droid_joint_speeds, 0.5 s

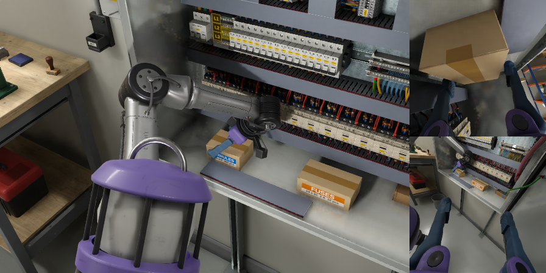R joints 46 31 -20 122 -84 69 -14, 421 -64 204, 14 96 -24, 99 -15 -3, 100. L joints -12 119 -13 98 -91 95 -37, 297 664 50, -45 49 -75, -71 -71 -4, 100. Torso joints 155. Camera 115 -292 889, 10 76 -64, 98 -19 -7

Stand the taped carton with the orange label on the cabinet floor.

[0.00, 0.00, 0.00, 0.00, 0.00, 0.00, 0.00, 0.00, 0.29, -0.08, 0.18, -0.03, 0.33, -0.02, -0.08, 0.00, 0.000]
